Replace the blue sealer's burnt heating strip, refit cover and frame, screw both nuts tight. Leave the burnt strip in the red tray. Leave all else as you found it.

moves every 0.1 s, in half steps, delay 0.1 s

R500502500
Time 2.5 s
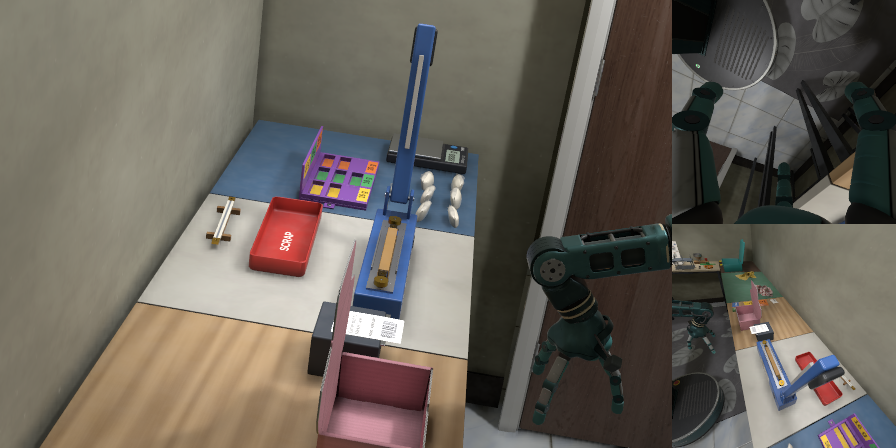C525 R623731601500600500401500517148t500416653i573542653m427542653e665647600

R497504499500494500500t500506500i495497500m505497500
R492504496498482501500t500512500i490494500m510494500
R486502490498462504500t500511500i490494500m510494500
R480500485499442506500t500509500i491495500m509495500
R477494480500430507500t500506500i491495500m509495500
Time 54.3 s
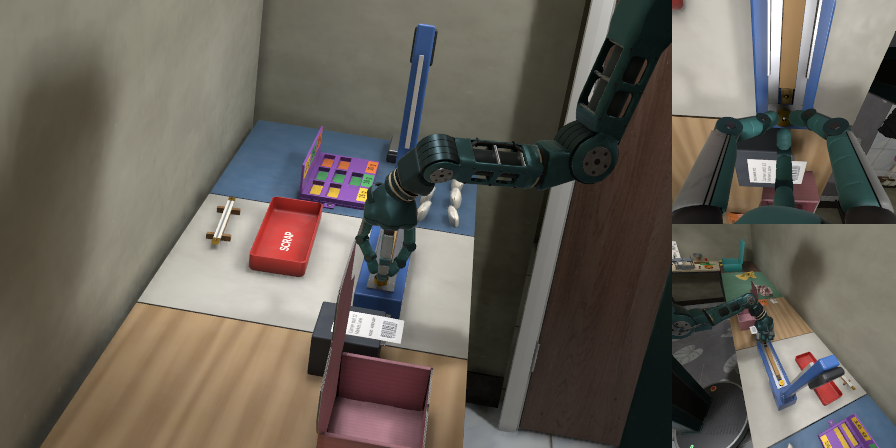C525 R547708652500600500583500444015t500484652i514508653m487508652e622648654

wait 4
R499506498
hold
hold
hold
R497504499500520500500t500494500i505503499m495503500
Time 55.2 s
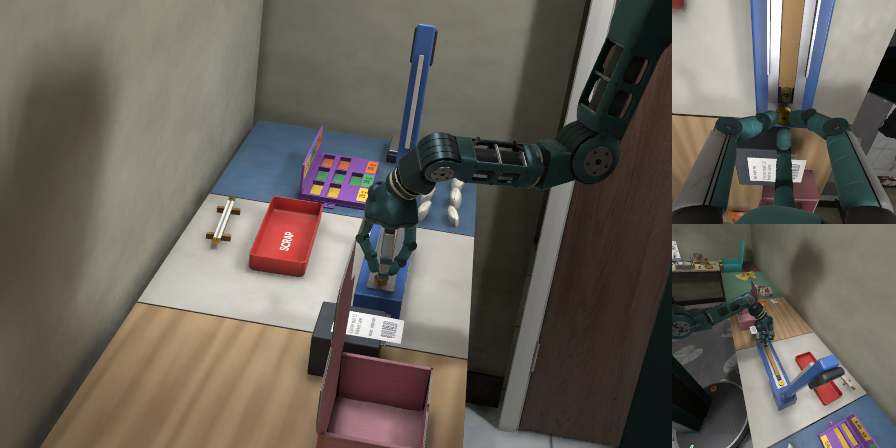C525 R547708652500600500583500444015t500484652i514508653m487508652e622648654

R497504499500540500500t500492500i507504499m492504500
R497506497499548498500t500493500i507504500
R497506497501546497500
R497510497502530499500
R497516497
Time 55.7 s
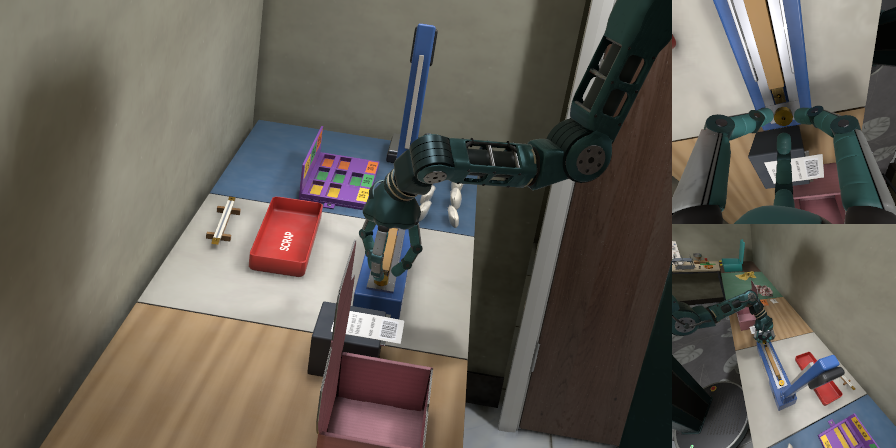C525 R547708652500600500558500419031t500476652i521512652m479512652e617647652

R497518497
R497520499
R497520497
R497518497
R497514497
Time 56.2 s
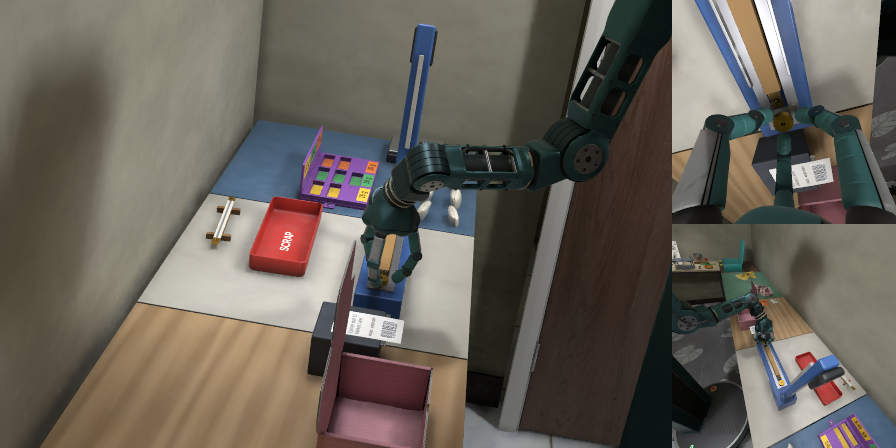C525 R547711652500600500557500418032t500476652i521512653m479512652e617647651

hold
hold
hold
Rt500505500i495497500m504498500
Rt500511500i491495500m509495500
Rt500502499i497498498m502499499
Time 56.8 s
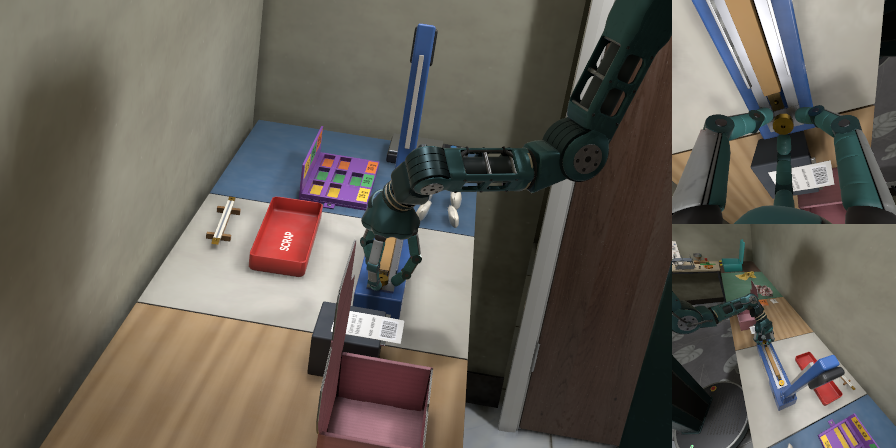C525 R547712652500600500557500418027t500478652i519511653m480511652e617647651

Rt500505497i493496496m507496497
Rt500507496i491495495m509495495
hold
R497506497499482498500t500504499i496497499m505497498
R497506497499448498500
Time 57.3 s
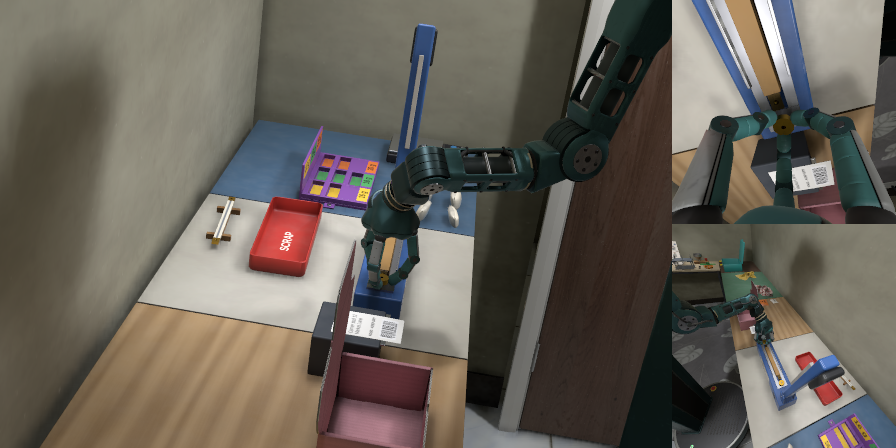C525 R547712652500600500558500419021t500481652i516509652m483510652e617647652

R497504497500424500500
R499502498501418502500t500505498i494496497m506496497
R497500499499436503500t500506498m507496497
R497496497500470500500t500507497i492495496m508495496
R497492497
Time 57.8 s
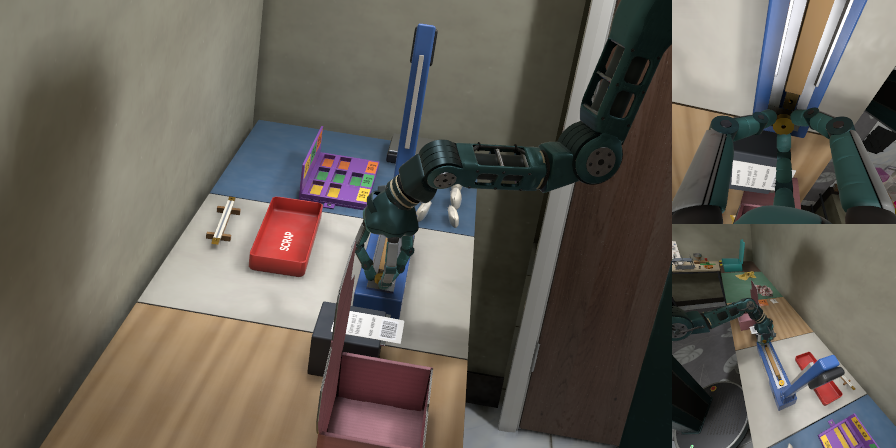C525 R547711652500600500594500466021t500481652i516509652m483510652e625648655

R497488497t500504498i496497498m505497498
R501488497
R506490498500504500500m505496498
R523494494500518500500
R553500488502538499500
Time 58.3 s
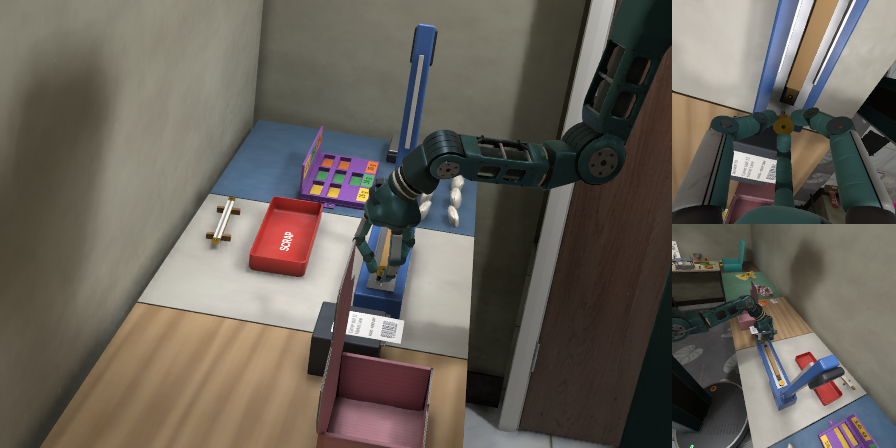C525 R548707652500600500593500465021t500481652i516509652m483510652e627649655

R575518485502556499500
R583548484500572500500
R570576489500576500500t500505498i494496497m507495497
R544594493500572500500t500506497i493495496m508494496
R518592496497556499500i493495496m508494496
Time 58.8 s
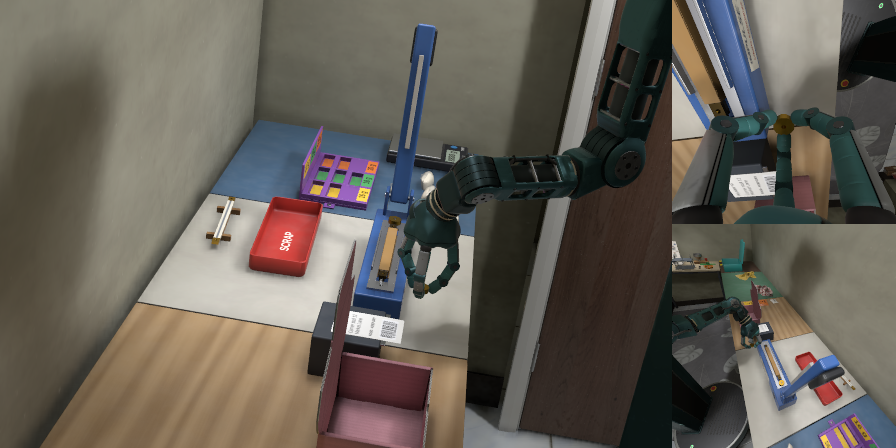C525 R568718649499600502558502418021t500481652i516509652m483510652e633649656

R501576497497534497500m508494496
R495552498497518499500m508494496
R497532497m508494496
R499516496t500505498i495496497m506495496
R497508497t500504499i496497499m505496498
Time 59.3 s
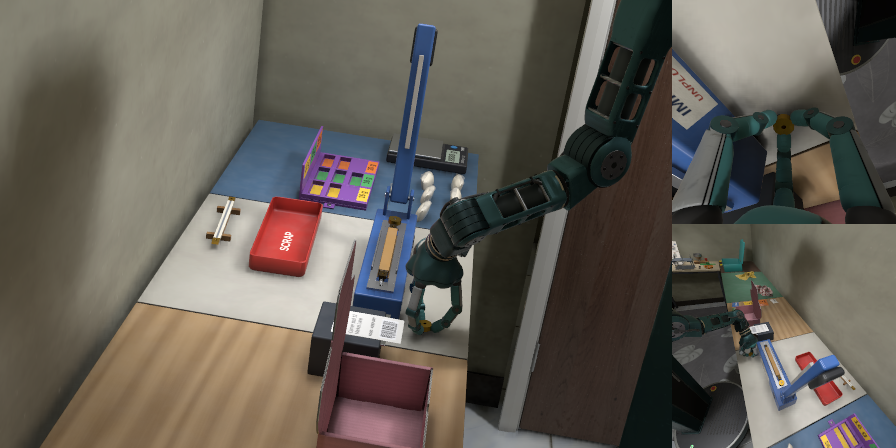C525 R569732649500600500537500407021t500481651i516509652m483510652e627649653

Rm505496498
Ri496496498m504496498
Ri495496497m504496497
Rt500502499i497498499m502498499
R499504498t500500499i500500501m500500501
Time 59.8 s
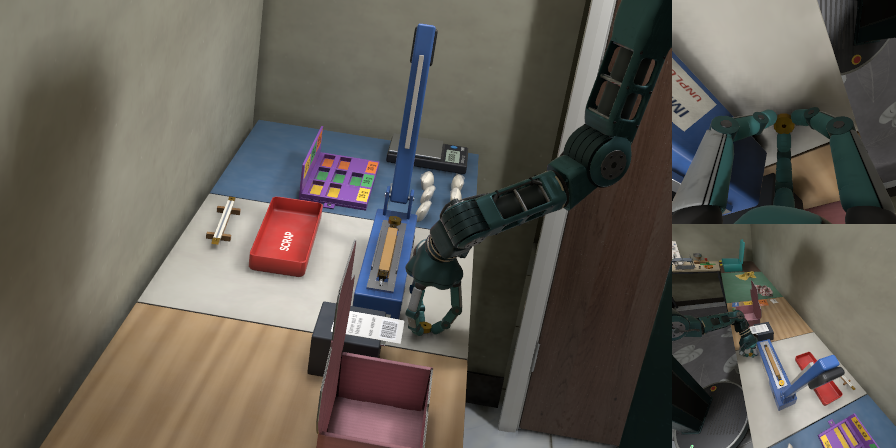C525 R569732649500600500537500407021t500481652i516509652m483510651e627649653

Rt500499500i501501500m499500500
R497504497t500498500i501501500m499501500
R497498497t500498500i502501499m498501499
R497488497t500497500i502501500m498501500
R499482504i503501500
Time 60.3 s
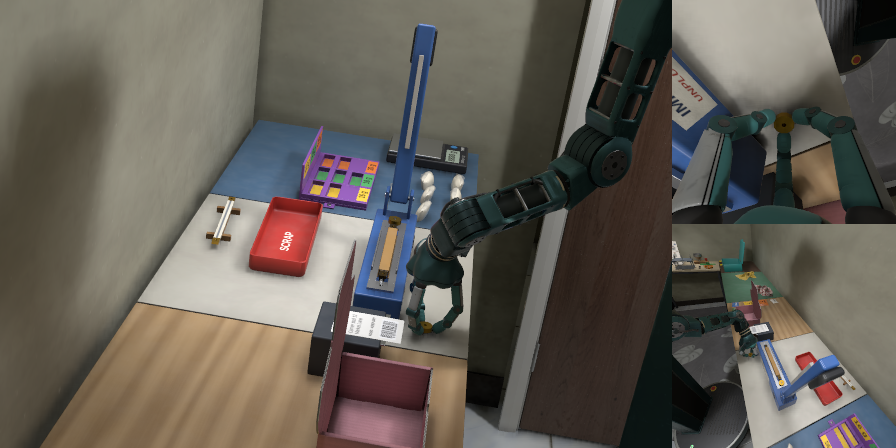C525 R569731649500600500537500407026t500479652i518511652m481511652e628649654

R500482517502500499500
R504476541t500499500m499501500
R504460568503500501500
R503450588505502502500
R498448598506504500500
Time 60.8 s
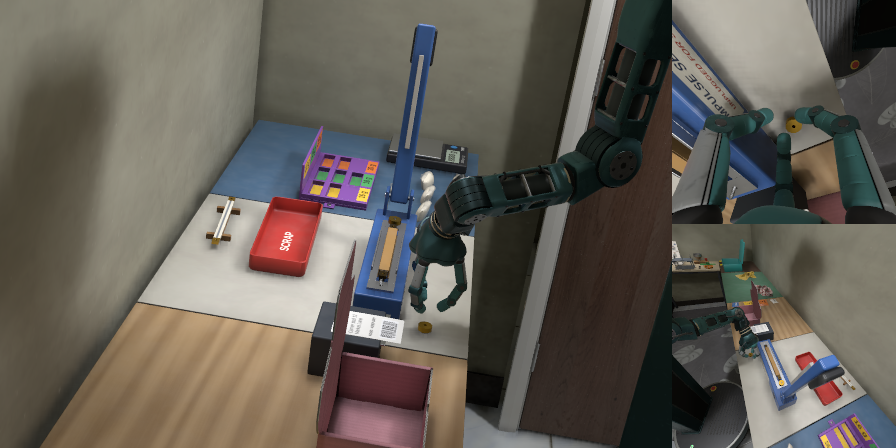C525 R570721661499600501537501407030t500476652i521512653m480512652e637649658

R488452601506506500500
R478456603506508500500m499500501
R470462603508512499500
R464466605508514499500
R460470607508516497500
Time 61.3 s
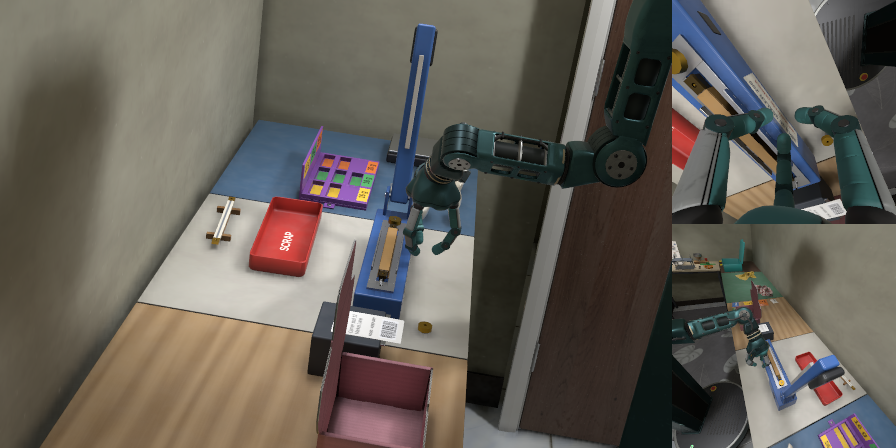C525 R566708690500600506529506405031t500476652i521512653m479512653e632649658

R458474605508518497500
R458484595508518499500
R465498576506516500500
R476508548504512501500
R488514521
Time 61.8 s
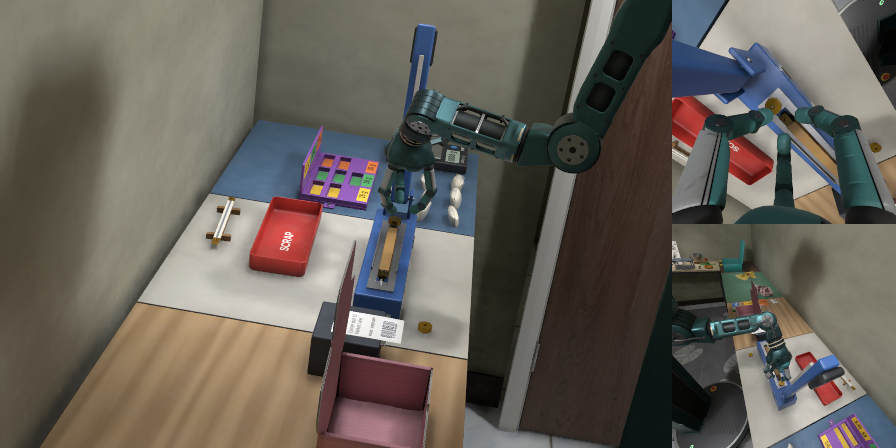C525 R557703716502599511514511402031t500476652i521512653m479512653e617647665

R495512504
R497508497
hold
hold
hold
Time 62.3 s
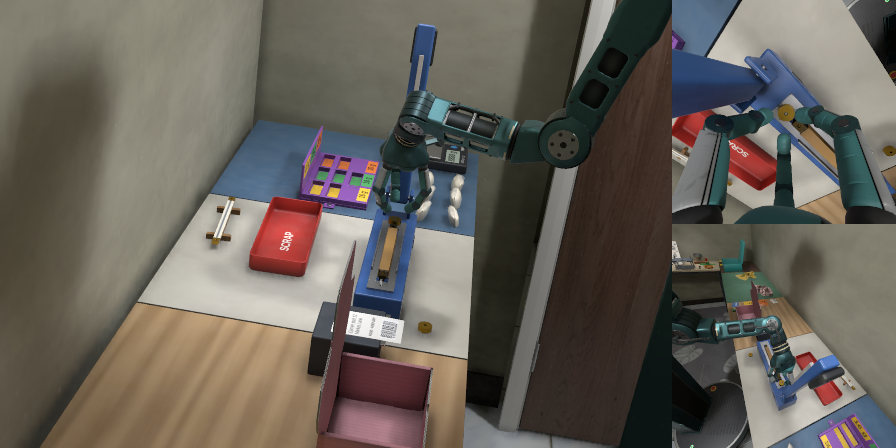C525 R556704717502599512513512402031t500476652i521512653m479512653e616646665

hold
hold
R499502496
hold
R499502496
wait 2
R497508497499532504500t500502501i497498500m503498500
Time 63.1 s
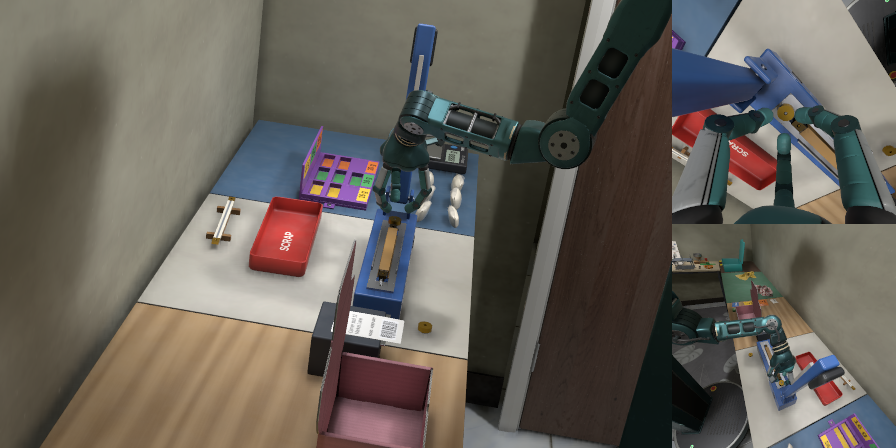C525 R556704717502599512513512402031t500476652i521512653m479512653e617646665

R497512497498564507500t500504501i495497500m505497500
R495514498496574508500m505497500
R497516499496576508500t500506500i495497500m505497500
R497516499498576507500t500506498i494497497m507496497
R497514499498576507500t500517492i480488488m521488488
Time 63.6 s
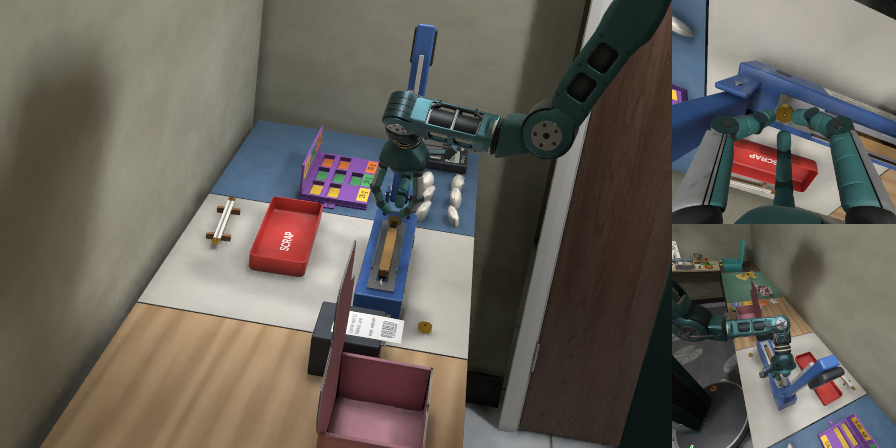C525 R557707717501600509455509411019t500482653i515509653m485509653e605642669

R497512499498576505500t500504498i495497497m506497497
R497514499498562505500t500510495i488493493m512493493
R497524499498494501500t500494504i507504505m493504505
R497530499498420494500m493504504
R499518496497386492500t500493504
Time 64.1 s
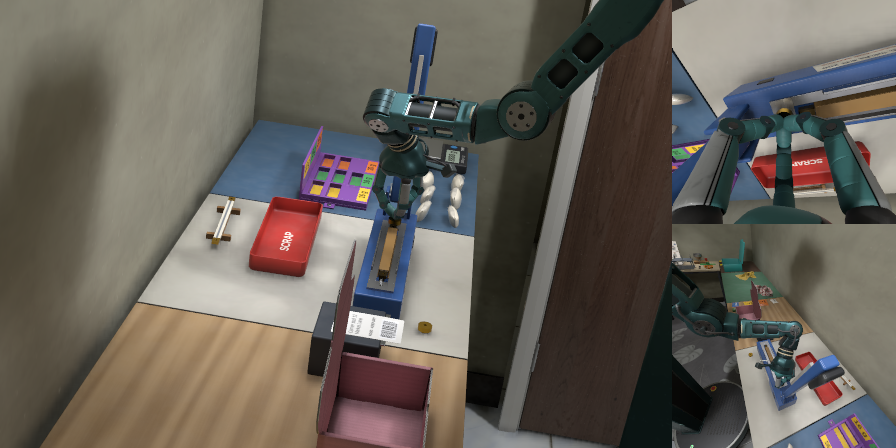C525 R556711717501600507430506429000t500491649i507504649m493504649e602640671

R499514496499380490500t500492504i508505504m492505504
R499512496501380489500t500491504i509505505m491505505
R499506496501394491500t500491504i510506505m491505505
R499490498501478497500t500491504i510506505m490506505
R501474497501566504500t500499501m490506505
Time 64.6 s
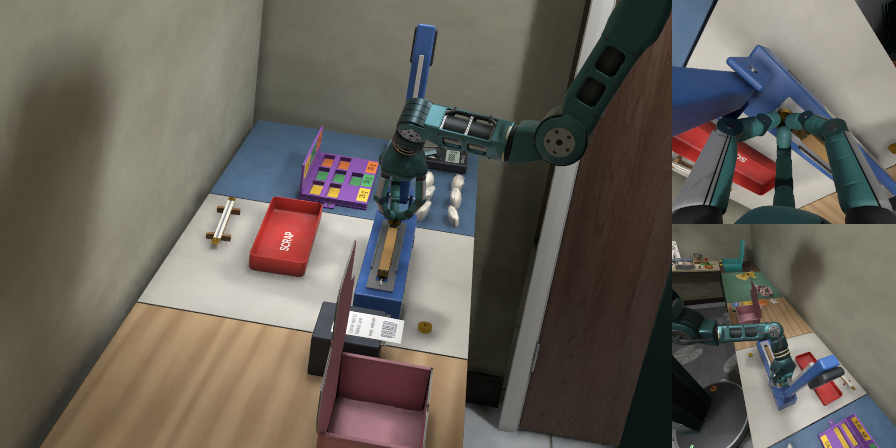C525 R556710717501600507519506402013t500482653i512507652m489506651e616646666

R496484495501608508500t500503499i502501501m496502502
R494506496501618508500i497498499m502499499
R496516499502618506500i496498498m505497498
R496518501501600504500t500501499
R498526501500518500500i498499499
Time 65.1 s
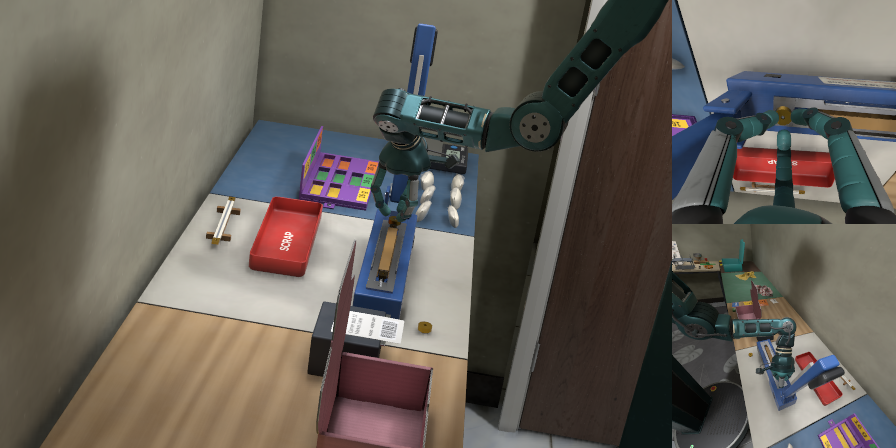C525 R556709717501600507427505432017t500484653i515509653m485509654e599639673

R497530499499430496500
R501520496500390494500
R501514497501380491500
R500512500501378489500m501500499
R498504501501396491500i501500502
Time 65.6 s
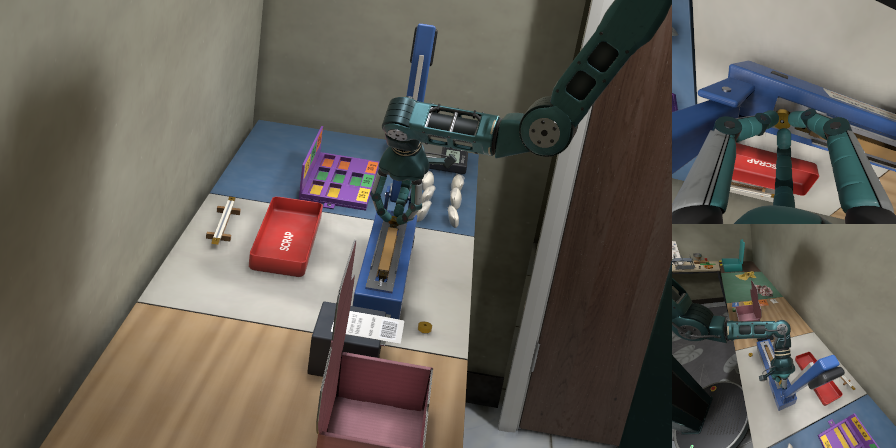C525 R556711717501600506489506401015t500484652i513508652m486508653e613645667

R497486499502478499500
R497470499502566506500t500501501i500500501m502499499
R497482497503608508500i500500499
R495506498502618506500t500500501
R496518499500618506500t500500499i500500499m500500501
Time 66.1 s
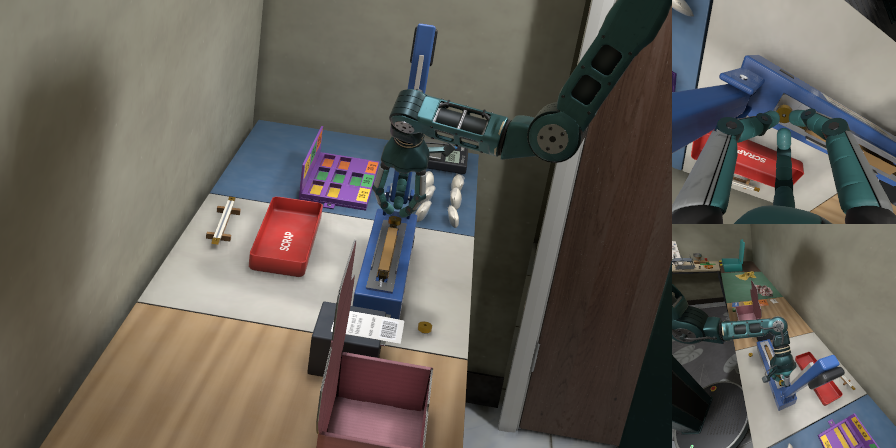C525 R557707717501600507463507408014t500485653i514508653m487508652e606643669

R496520501500602506500
R497524499501518502500
R497528499501430496500t500499500
R501520497499388492500
R501516497499380490500i501500502m500500499
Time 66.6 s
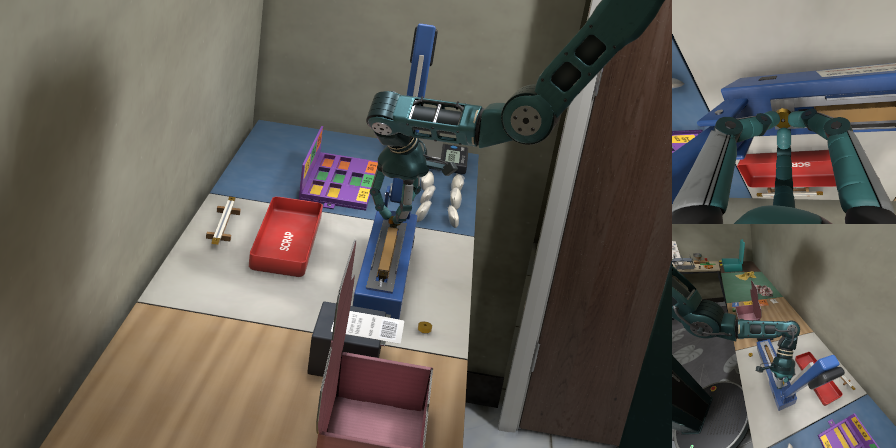C525 R556710717500600507447506416013t500485652i513507651m487508653e605642670

R499512498501378489500i502501501m503498498
R500506500501394491500t500505498i496498498m508495496
R500488500502478499500
R500472500504566505500
R496482499503608508500t500497502i503502503m498501501
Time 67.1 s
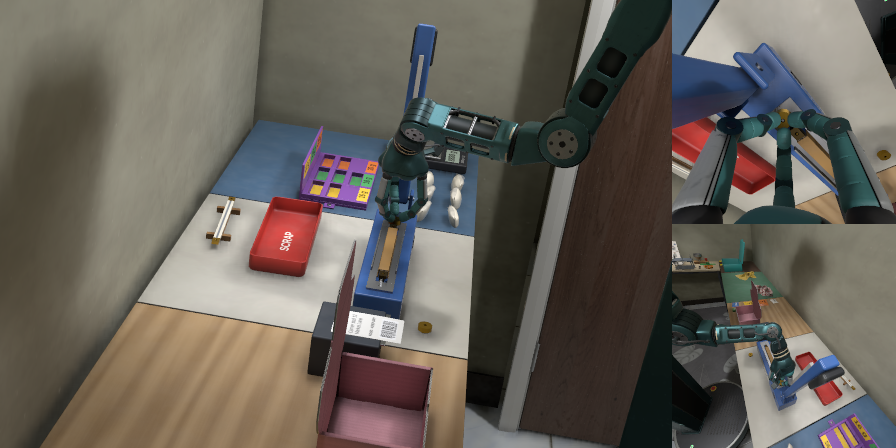C525 R557708717501600506505506400005t500489650i510506650m491505651e614646667

R495504498501618508500i504502503
R495516498500618506500t500496502
R496516499502608506500
R498510501501568504500
R498504501500524500500
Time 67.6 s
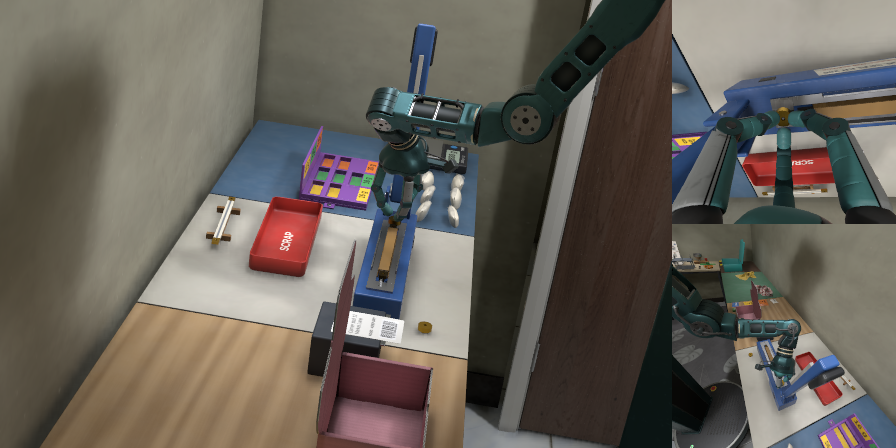C525 R556709717501600507417505444014t500485652i513507652m487508653e598638674

R497502499500504500500
R497502497
hold
hold
hold
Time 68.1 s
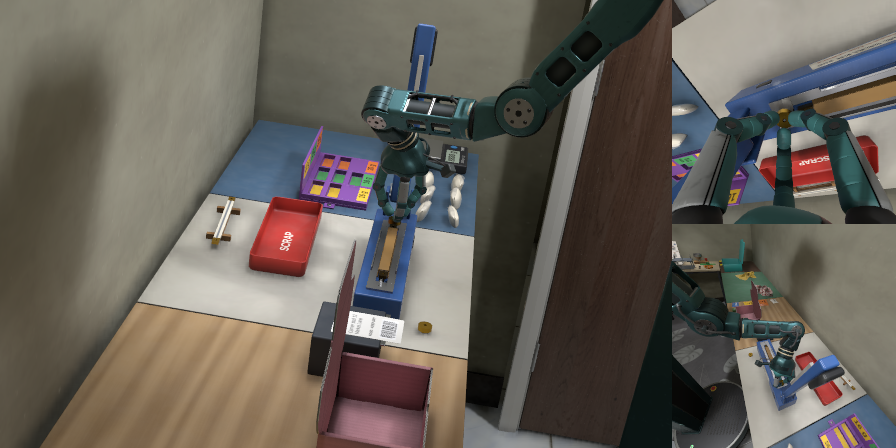C525 R557709717501600507414505448014t500485652i513508652m487508653e597638674

R496504499
R496504499
hold
hold
R495518498499450496500
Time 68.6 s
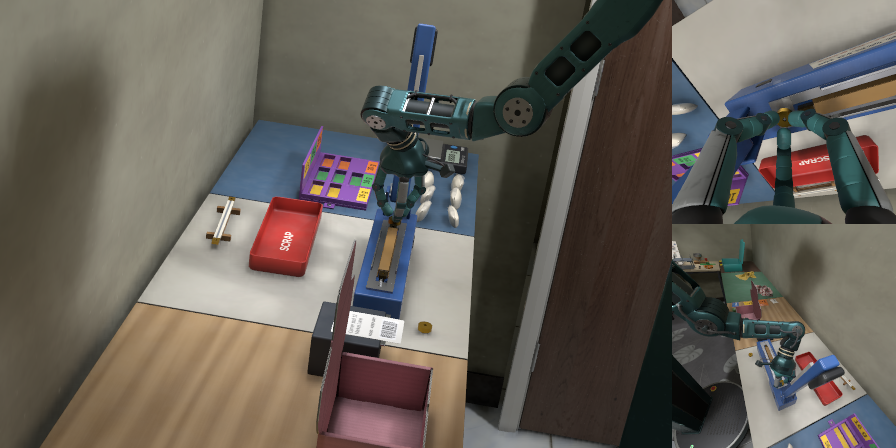C525 R556709717501600507415505448014t500485652i513508652m487508653e597637674

R495530498498400494500
R499524498499384492500
R503518501501382491500i503502503
R501514502501380491500i505503504
R499508504502396493500i505503505
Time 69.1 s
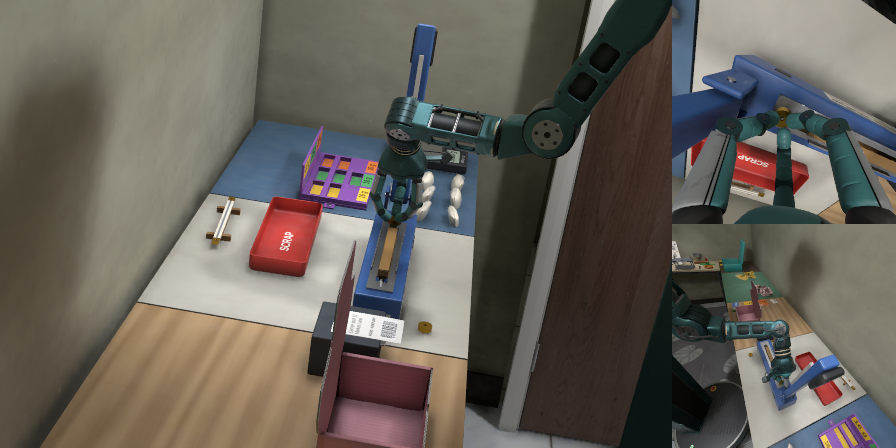C525 R556710717501600506500506400012t500485652i511506650m487508653e613645667

R499490504501480497500i506503505
R501474502501568504500
R497484497503608508500i502501501
R496508495503618508500i499499499
R497518497500618506500i498499498
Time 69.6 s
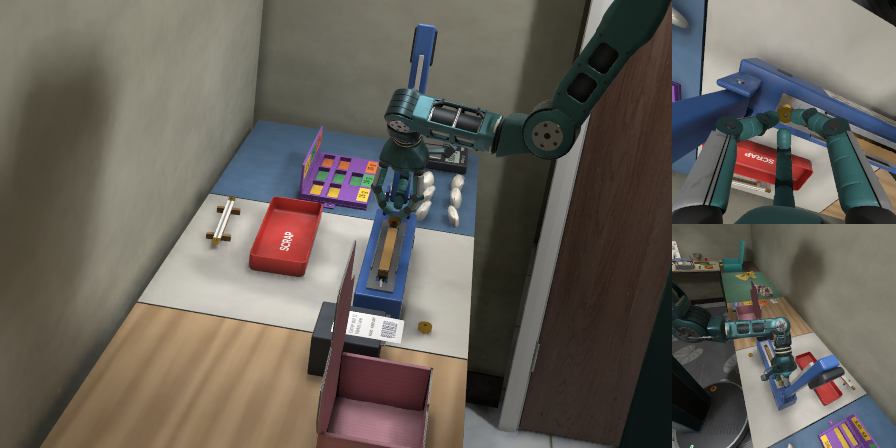C525 R556707717500600507453506412016t500484652i515509654m487508653e606643669

R497512499499578504500
R498506501500528500500
hold
hold
hold
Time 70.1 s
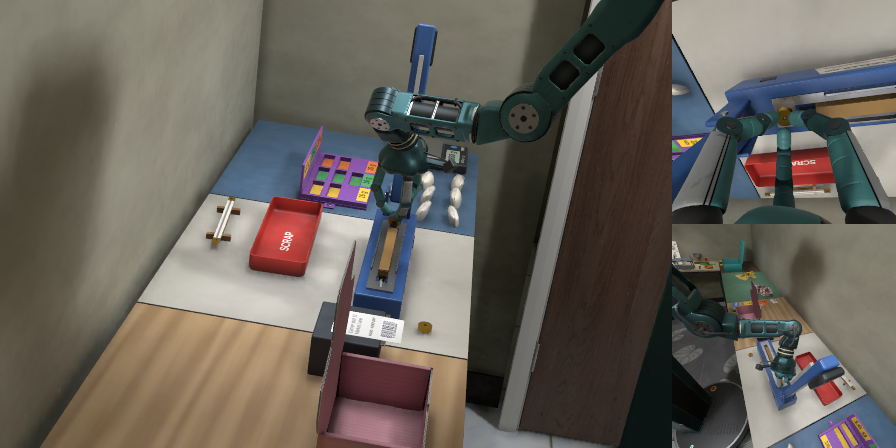C525 R556709717501600507426505433014t500484652i514508652m487508653e599639673

R499502496
hold
R497500499
hold
hold
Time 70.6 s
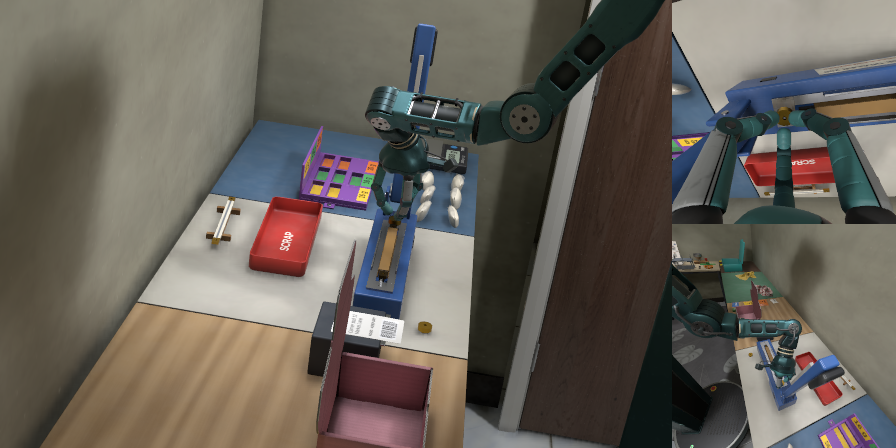C525 R557708717501600507426505433014t500484652i514508652m487508653e600639672

hold
hold
R497508497501522502500
R497514497501532504500
R497524499502480499500
R497532499500416494500
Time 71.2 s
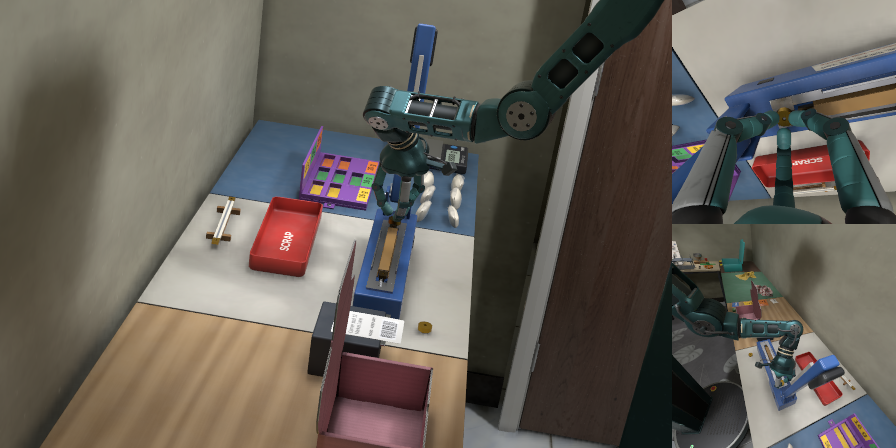C525 R556710717500600507419505441014t500484652i514508652m487508653e599639673

R499522498499386492500
R500518500499380492500
R500514500501380489500i501501502
R498508501501398491500i502501503
R498490501501480497500
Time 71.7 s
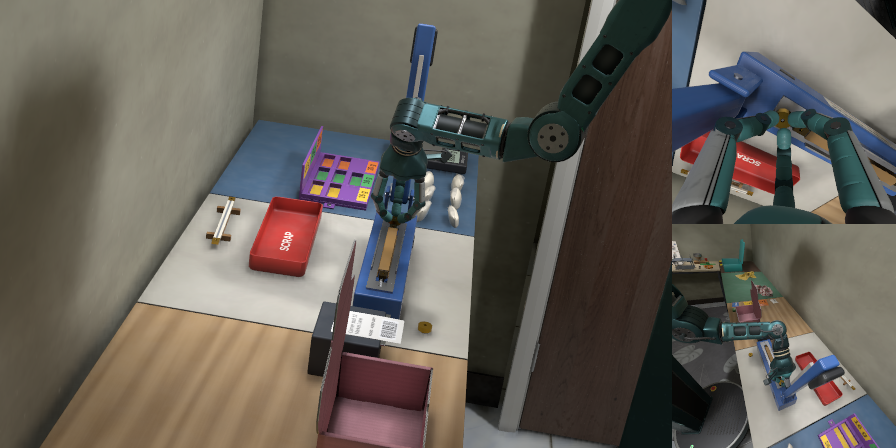C525 R556710717501600506510506401014t500484652i513507651m486508653e616646666

R498474501502566506500
R495484498501608508500
R497506497501618508500i499499499
R497516499501620508500
R497520499502602506500
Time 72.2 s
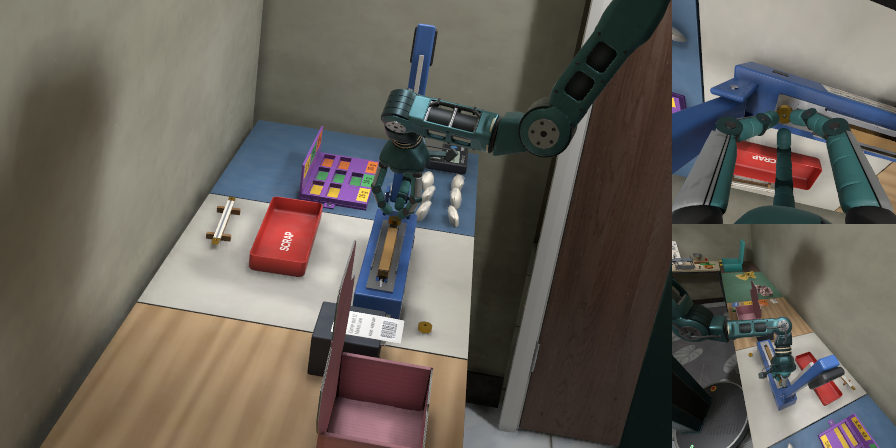C525 R556708717500600507443506418015t500484652i514508653m486508653e603641671

R497526499500518500500
R497530499498430494500
R500522500499390492500
R500516500501380491500
R498514501501378489500i501501502
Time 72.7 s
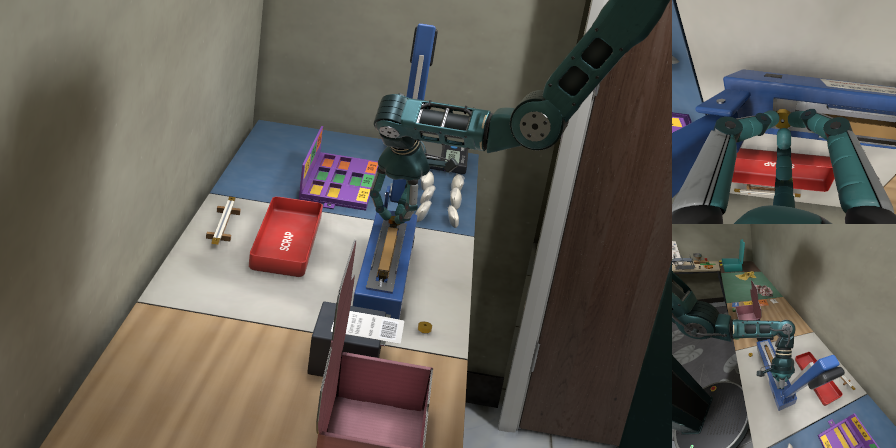C525 R556710717500600506466506406014t500484652i512507651m486508653e609644668

R498506501501396491500
R498488501502478499500m501499499
R497474499504566505500
R495484498503606508500
R495506498501616508500
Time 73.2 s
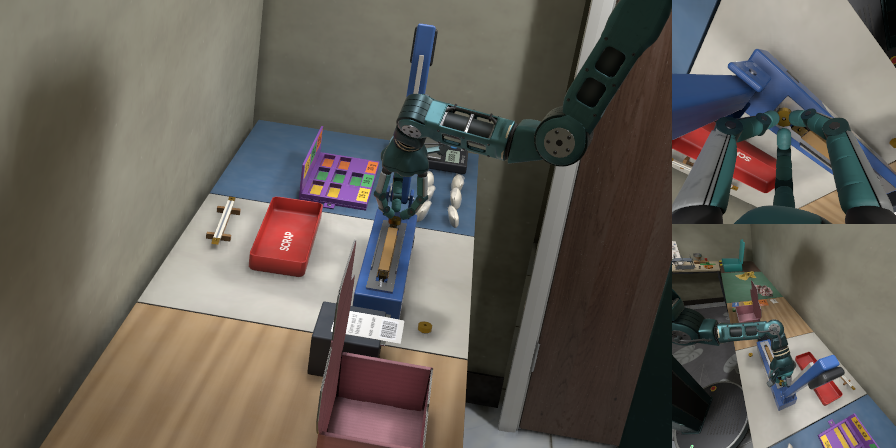C525 R557707717500600507484507402014t500484652i514508653m487508652e610644668

R496516499501618508500
R496518499500602506500i500500499
R497526499500520500500
R497530499500430494500m500500501
R499522498499388492500
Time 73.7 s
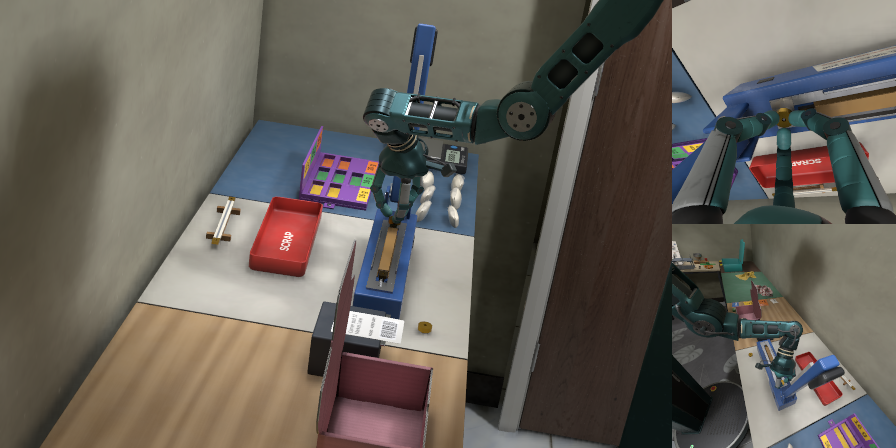C525 R556710717501600507430505429014t500484652i513508651m487507652e602640671

R500516500499380492500i500500502
R500514500501380491500
R500508500501394491500i501501502m499501500
R500490500503476497500i501501502
R498474501504566505500i501501502
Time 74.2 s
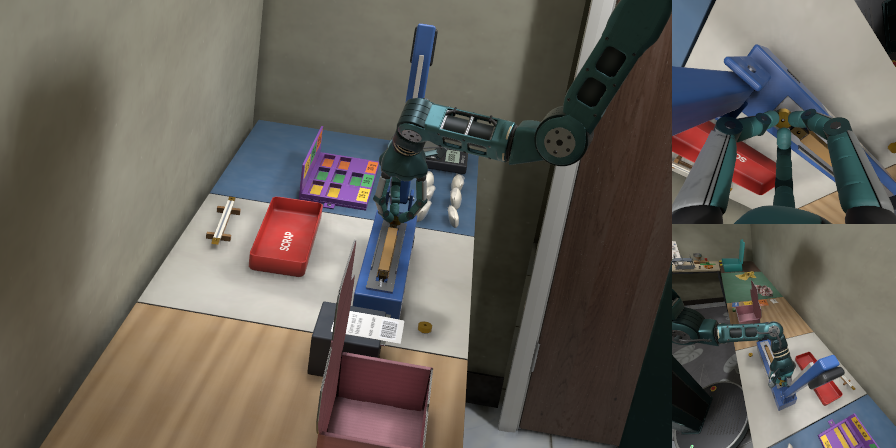C525 R557710717501600506518506402014t500484652i513508652m486508652e616646666

R495482498501608508500
R495504498501618508500i499500499
R496516499503618508500
R496516499503610508500
R497510499501568504500
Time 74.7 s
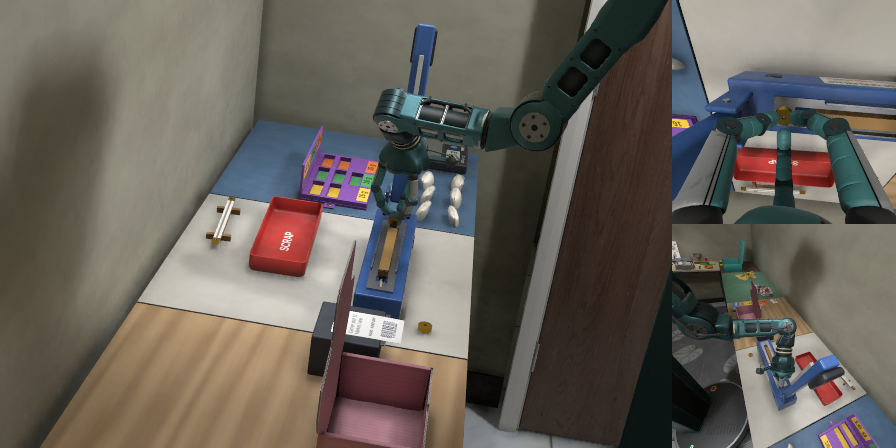C525 R556709717500600508427506432015t500484652i513508652m486508652e599639673

R498506501500524500500
hold
hold
R495516498499450498500
R495528498498400494500
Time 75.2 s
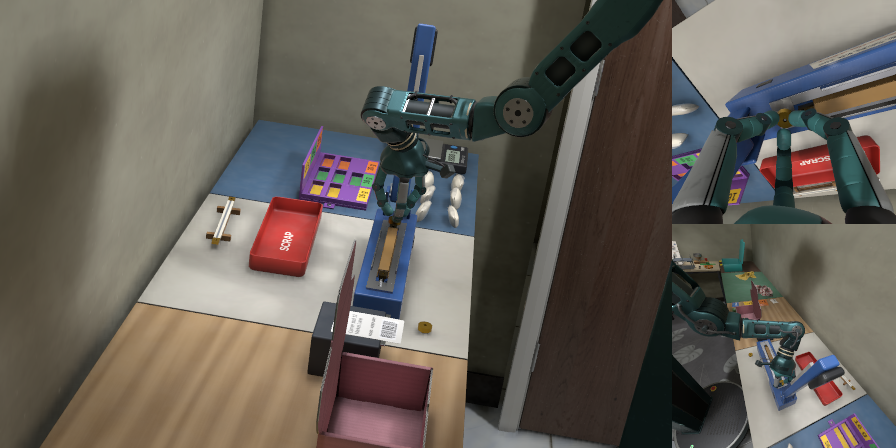C525 R556709717501600508417505445015t500484652i514508652m486508652e599639673

R499522498499382492500
R500516500499380492500i501500502
R500512500501380489500
R498506501501396491500i501501503
R498488501502480499500
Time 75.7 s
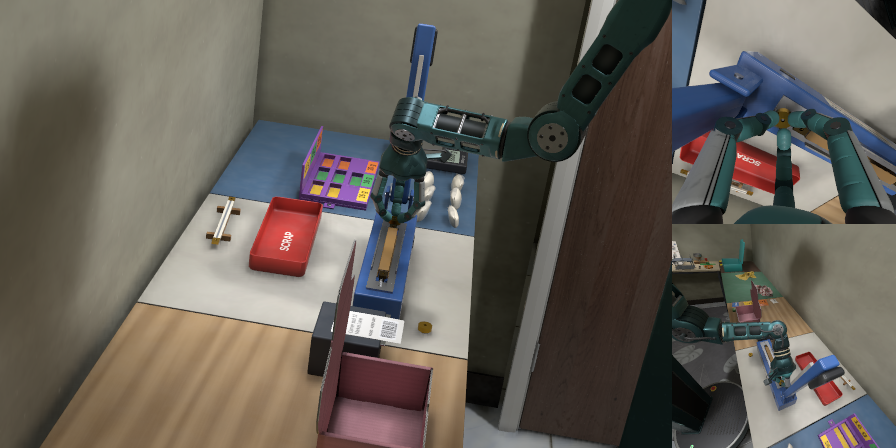C525 R556710717501600506510506401014t500484652i513507651m486508652e616646666

R500472500502568506500i501501502
R497484497501608508500
R495508498501616508500i500500499
R496518499502618506500
R498520501502602506500
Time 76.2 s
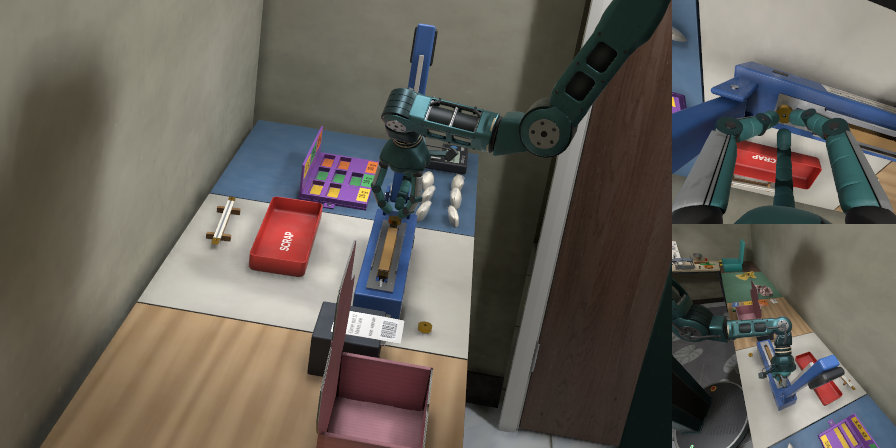C525 R556708717500600507443506418015t500484652i514508653m486508652e602641671

R497526499500520500500
R497530499498432494500
R499522498499390492500i500500501
R500516500501380491500
R498512501501378491500i501501502m501500500
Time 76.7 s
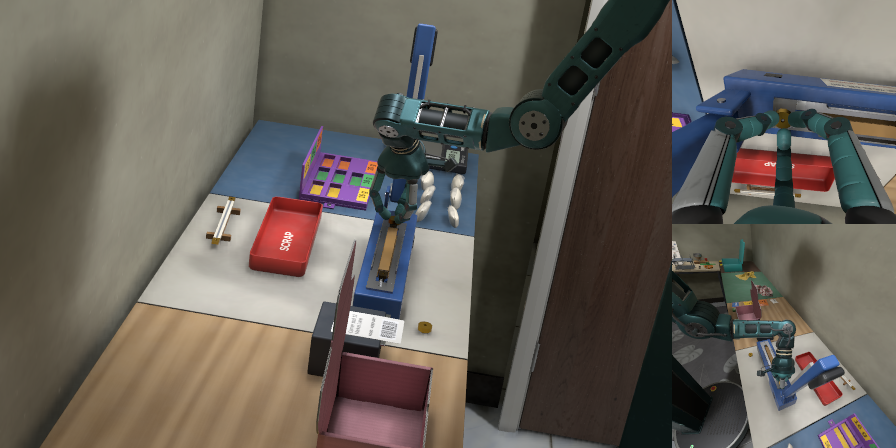C525 R556710717500600506456506411014t500484652i513507651m486508652e605642670

R499506503502394493500
R498488501502478499500i501501502
R498472501501566504500i501501502
R495484498501606508500
R495506498503616508500i499500499
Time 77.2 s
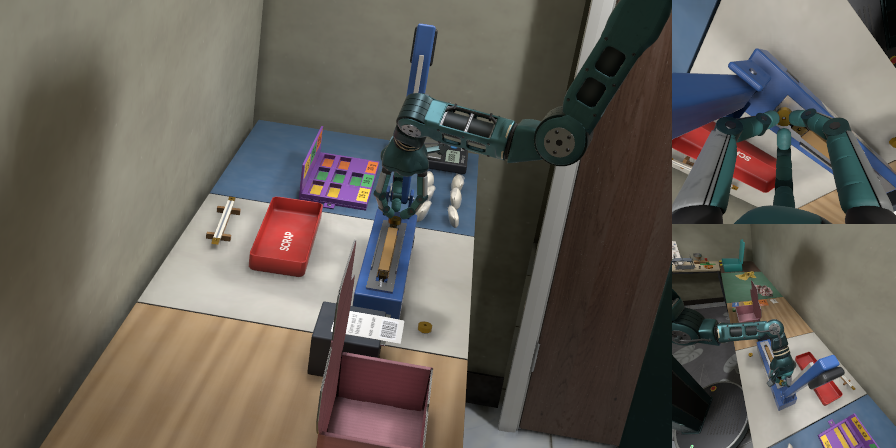C525 R557706717500600506484506402015t500484652i514508653m486508652e610644668

R496516499502618506500
R496518499500602506500
R497526499501518502500
R497530499501430496500
R499520498499390492500
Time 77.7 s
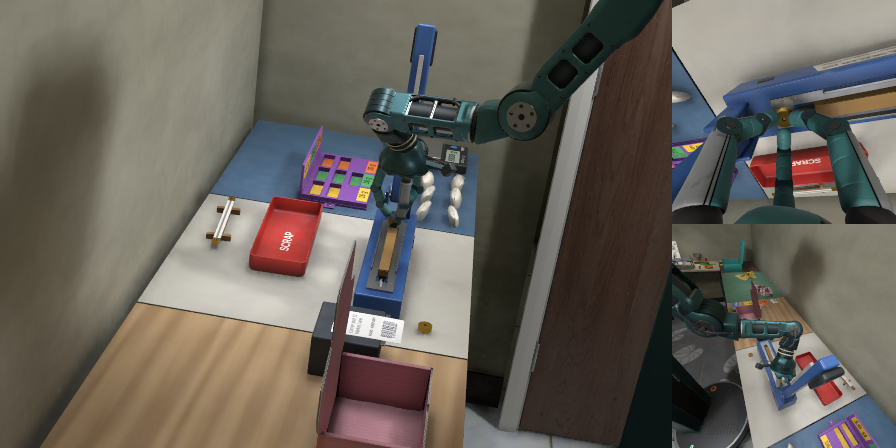C525 R556710717500600507430505428014t500484652i513507651m486508652e602640671

R500516500499380492500i501501502
R500512500501378489500i502501503
R498506501503394490500
R498488501504478499500i502501503
R498472501502566506500
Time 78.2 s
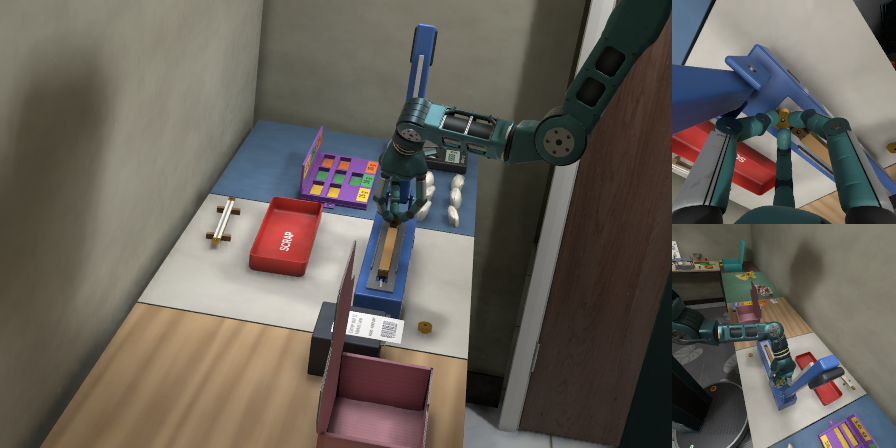C525 R557710717502600506519506402014t500484652i513508652m486508652e616646666

R496484499501608508500i501500500
R495506498501616508500i499500499
R495516498503618508500
R496518499502602506500
R498526501500520500500
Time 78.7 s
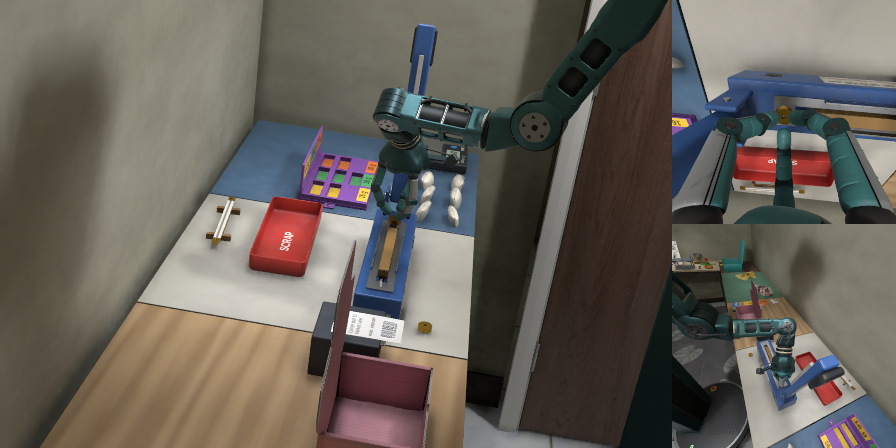C525 R556708717500600507427505432015t500484652i514508653m487508652e599639673

R498530501498430494500
R501522497499390492500
R502516499501380491500
R500514500501378491500
R499506503502394493500
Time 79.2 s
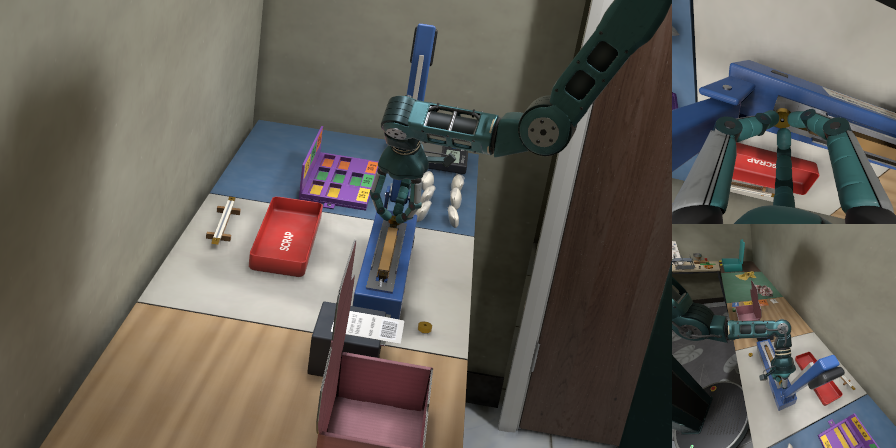C525 R556710717501600506488506401014t500484652i512507651m486508652e613645667

R499488503502478499500
R498472501502566506500i501501502
R495484498501608508500i500500501
R495506498500618506500i500500499
R495516498502618506500
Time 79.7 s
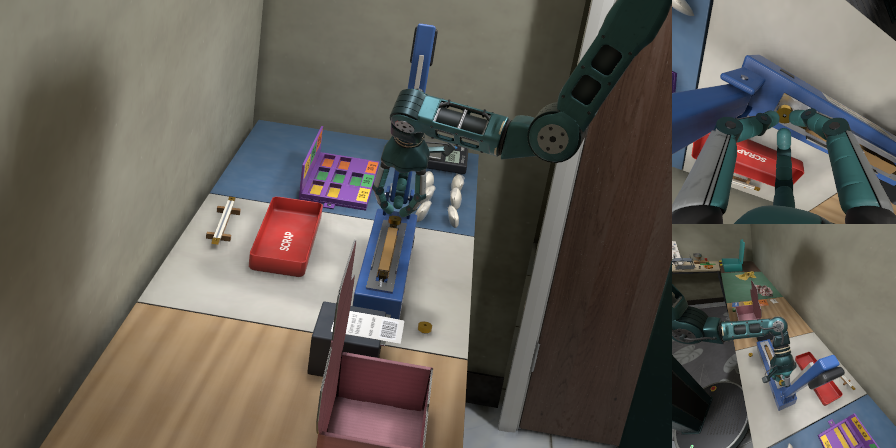C525 R557707717500600506462506408015t500484652i514508654m486508652e606643669

R496516499502608506500
R498510501501568504500
hold
R497504499500504500500
R497502497500500500500
